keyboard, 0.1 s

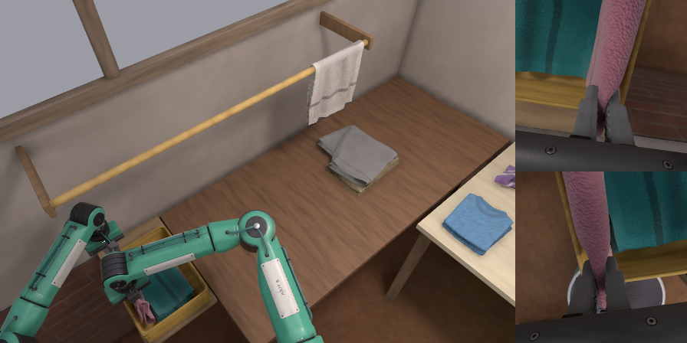R -407 1072 431, -6 100 5, 79 1 61, 9. L -513 1074 575, 4 100 -6, -79 -1 -61, 8. Base. Camera 1258, -3 76 65, 100 4 0

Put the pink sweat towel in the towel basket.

R> d4 f6 w3 x4 L> d4 f6 w3 j1 x3
